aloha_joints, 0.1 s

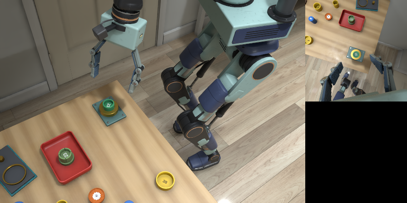R joints -56 29 -33 113 32 31 129, 479 250 122, 21 13 -97, 79 -61 10, 100. Torso joints 345. Base. Camera 553 811 722, -20 -60 -78, -96 26 5
[-0.978, 0.508, -0.580, 1.968, 0.561, 0.546, 2.254, 0.73, 0.345, 0.000, 0.000, 0.000]

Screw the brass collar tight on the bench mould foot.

[-0.996, 0.401, -0.569, 2.094, 0.585, 0.405, 2.211, 0.73, 0.345, 0.000, 0.000, 0.000]
